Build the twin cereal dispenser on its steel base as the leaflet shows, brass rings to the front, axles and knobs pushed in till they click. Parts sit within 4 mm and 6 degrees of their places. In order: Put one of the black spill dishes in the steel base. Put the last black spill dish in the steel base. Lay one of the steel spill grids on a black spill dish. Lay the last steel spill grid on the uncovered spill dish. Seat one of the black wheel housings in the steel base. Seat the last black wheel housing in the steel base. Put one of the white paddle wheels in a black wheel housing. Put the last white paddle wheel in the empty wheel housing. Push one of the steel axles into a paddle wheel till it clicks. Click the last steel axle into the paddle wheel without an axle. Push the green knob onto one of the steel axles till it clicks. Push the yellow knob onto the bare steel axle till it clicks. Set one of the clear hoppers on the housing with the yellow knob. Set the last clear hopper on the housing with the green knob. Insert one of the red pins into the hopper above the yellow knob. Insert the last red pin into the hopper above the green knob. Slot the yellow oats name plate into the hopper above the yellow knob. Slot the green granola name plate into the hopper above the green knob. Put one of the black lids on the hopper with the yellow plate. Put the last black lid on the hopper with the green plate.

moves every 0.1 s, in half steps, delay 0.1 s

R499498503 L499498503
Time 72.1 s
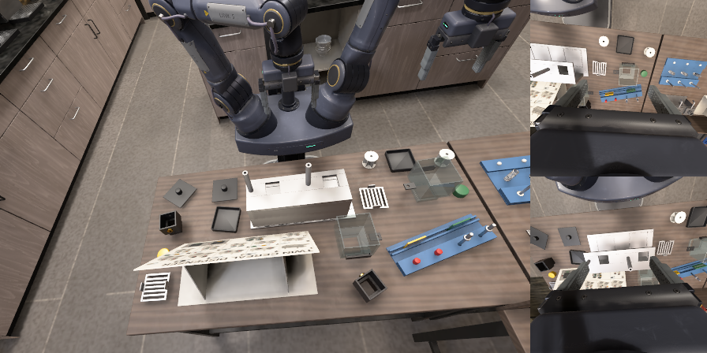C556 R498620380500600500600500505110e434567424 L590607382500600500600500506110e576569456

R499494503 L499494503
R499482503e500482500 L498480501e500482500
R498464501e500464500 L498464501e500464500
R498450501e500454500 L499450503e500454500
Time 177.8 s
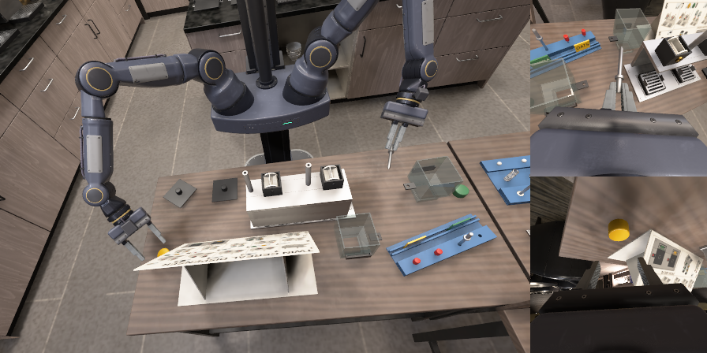C556 R385691315548571448573499568066e368599404 L570666377463563432408481533009e581563458

L417504543506484580500
L413506536509484581500
L408506530511486581500e577586502
L406506522513490576500e577602498
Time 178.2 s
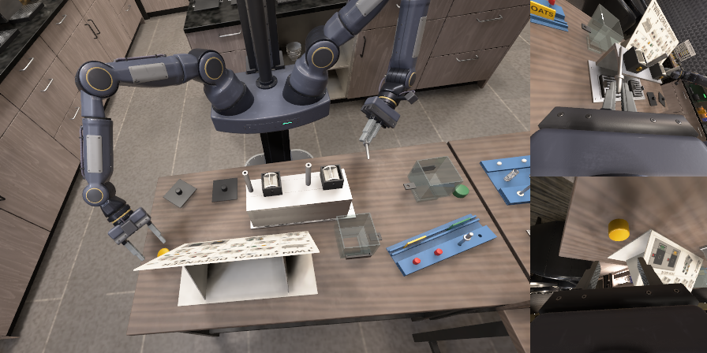C556 R385691315548571448573500568066e368599404 L550667387442534426434427518009e595578459

L402506515516492577500e575618490
L403506508518494573500e565630479
L419504504515498557500
L435504503513500545500
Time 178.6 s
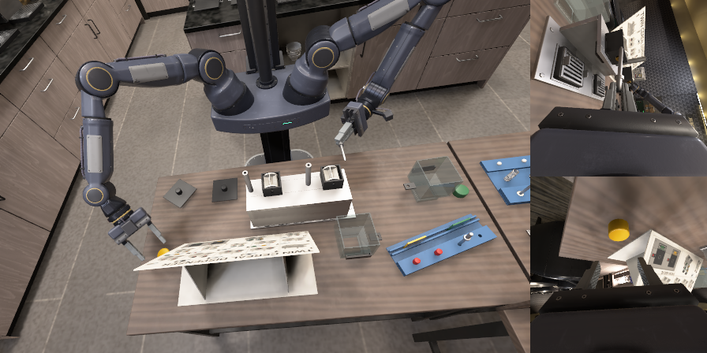C556 R386691315548571448573500568066e368599404 L532669389435512425475404507009e607597457

L458502501510500529500
L475502499506500517500
L489500501502500508500
L496500502
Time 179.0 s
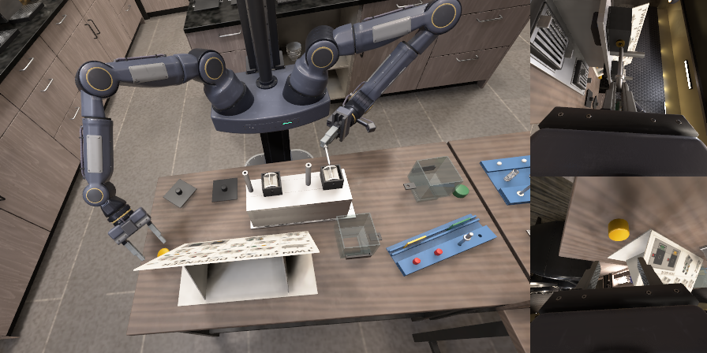C556 R386691315548571448573500568066e368599404 L522669389434501425499400500009e611612453

hold
hold
L501500502
L500502500497502499500
L501502488
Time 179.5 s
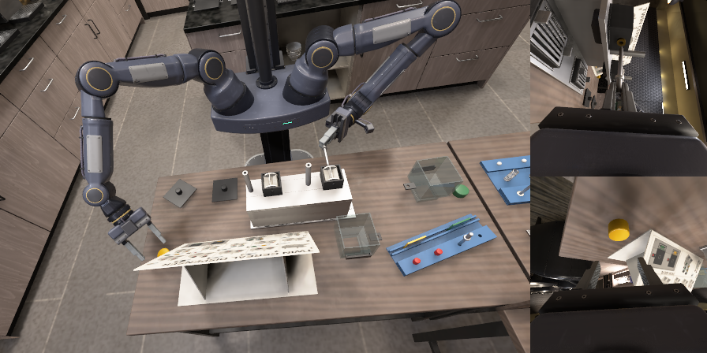C556 R385691315548571448573500568066e368599404 L522670389434500425500400500009e612614453

L503500474500502500500
L502498472
L501498479
L501498488
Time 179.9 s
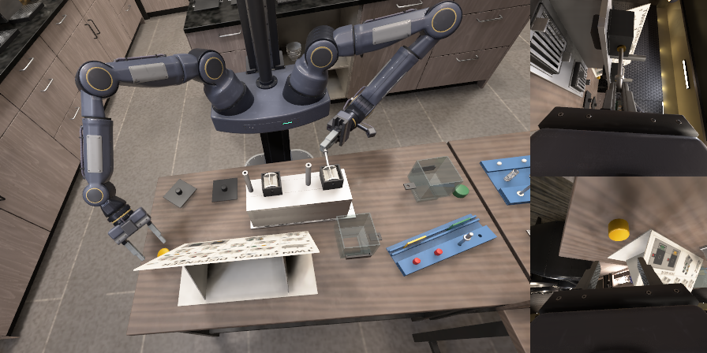C556 R385691315548571448573500568066e368599404 L522670384433500426500400500009e611613450

hold
hold
hold
L500498482
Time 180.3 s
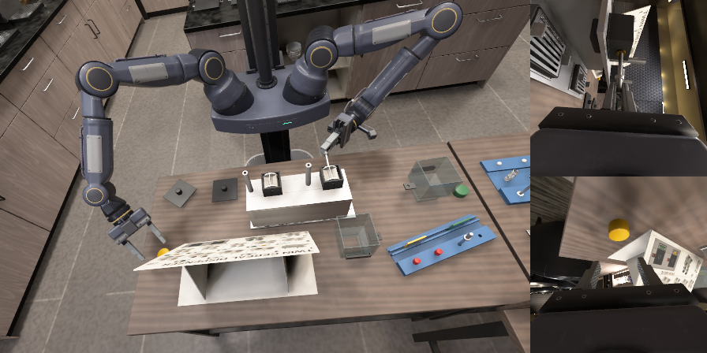C556 R385691315548571448573500568066e368599404 L522670383433500426500400500009e611613448

L501498462
L504500449
L505500451
L504498458e497508481
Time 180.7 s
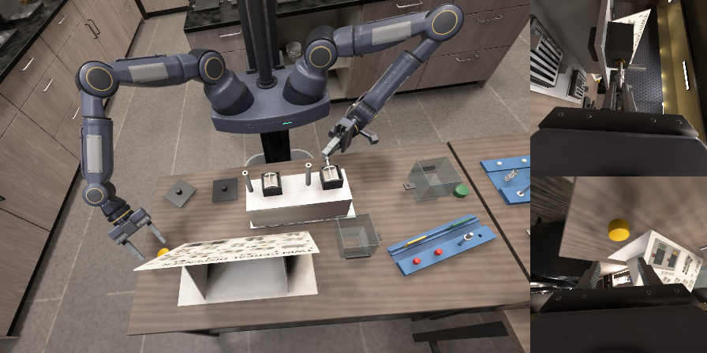C556 R385691315548571448573500568066e368599404 L522670376432500426500400500009e610613444

L503498470e498508487
L503498479e496506488
L503502479e497500486
L503502479
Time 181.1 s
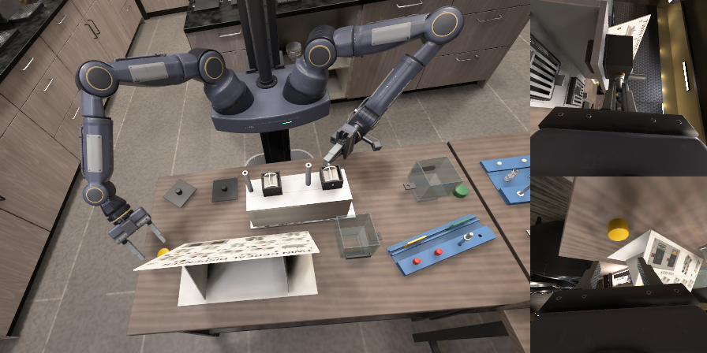C556 R386691315548570448573500568066e368599404 L523669370432500427500400500009e610614441

hold
hold
L504504489
L504504498
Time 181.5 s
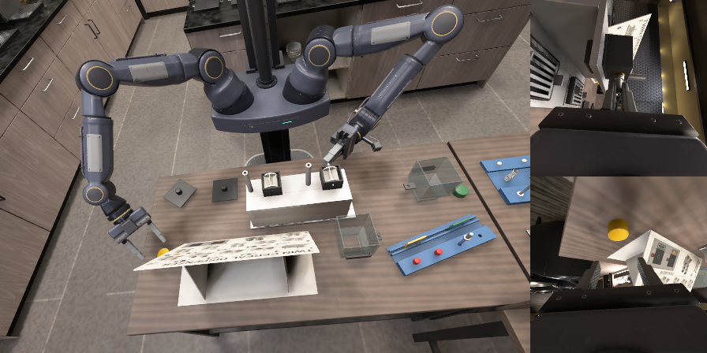C556 R385691315548570448573500568066e368599404 L522669370432500427500400499009e609613441

L504504503
L503502505
hold
hold
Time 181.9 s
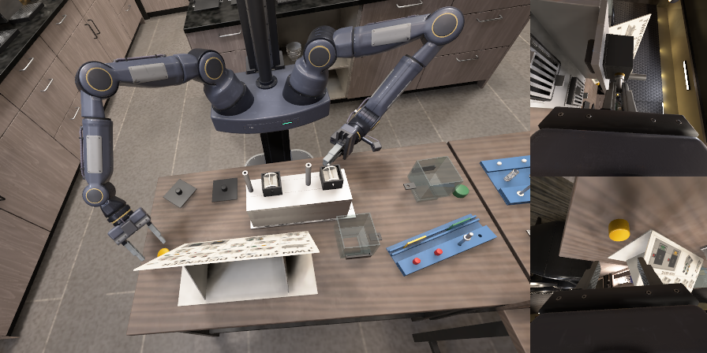C556 R385691315548571448573499568066e368599404 L523670370432500427500400500009e610614441

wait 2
L501500502500500500517
hold
L500500500
hold
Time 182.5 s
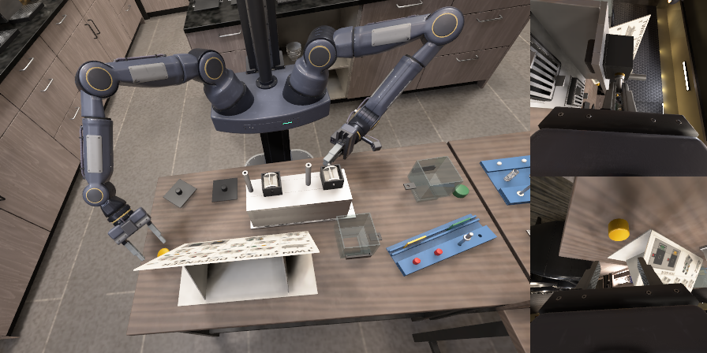C556 R385691315548571448573500568066e368599404 L523670370432500426500400500009e610614441

hold
L501498502
hold
hold
L519498524
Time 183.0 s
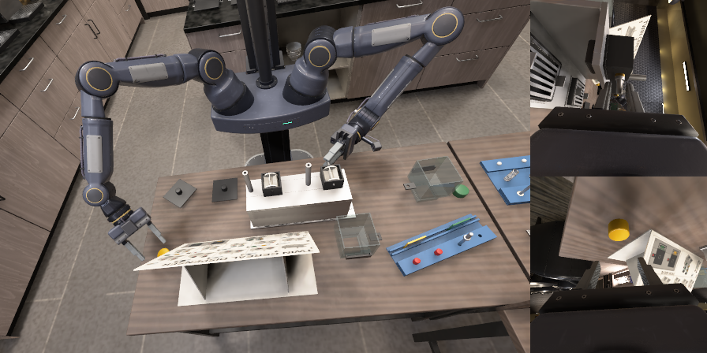C556 R385691315548571448573500568066e368599404 L523670370433500426500400500026e610614441

L540498540497500495500
L559490529481498471500
L567484500464496444500
L567480478453498427500
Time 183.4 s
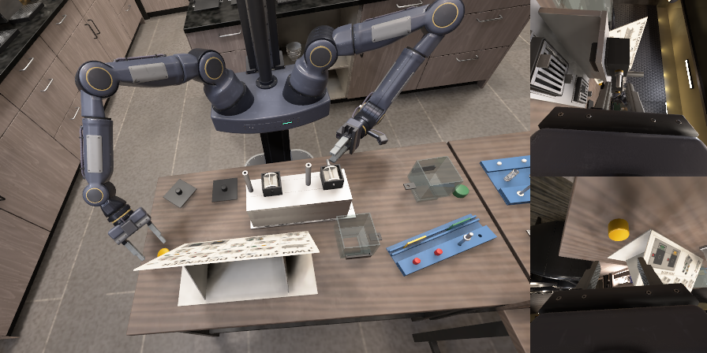C556 R386691315548571448573500568066e368599404 L532669375433503425487401508026e609604449

L567478469449500418503e481440525
L562478467451502419500
L564480466450502417500
L563484465452506417500
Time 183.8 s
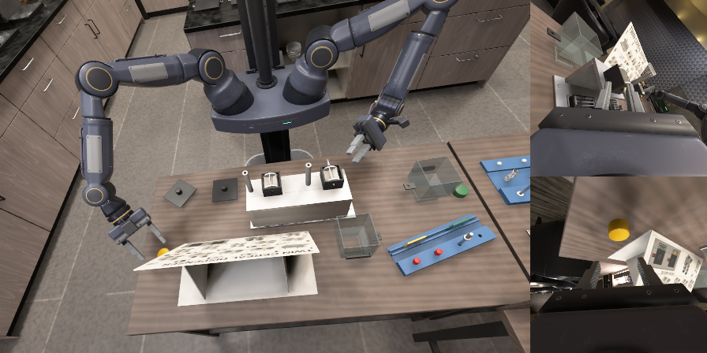C556 R386691315548571448573500568066e368599404 L544665369437512423442427536026e605594453

L562486463454510416500
L562488463458512414500
L560492464459514417500
L562496463460518415500
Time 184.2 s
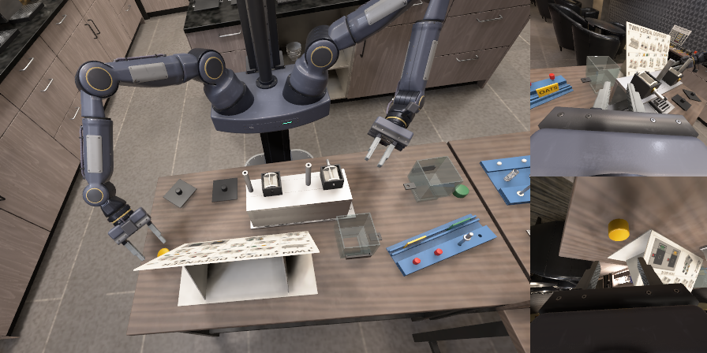C556 R386691315548571448573500568066e368599404 L558662361444524421418495557029e600585453

L561500461463522416503
L559502462466524417500
L559506462467526416500e499502489
L560508464468528418500
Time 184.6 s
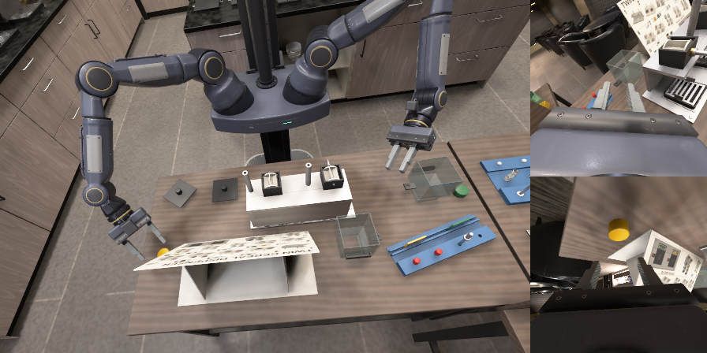C556 R386691315548571448573500568066e368599404 L569662353448535422439549562032e599583451

L559508462471532418500
L561510461471536418500
L561512461474538419500
L563514465474538421503
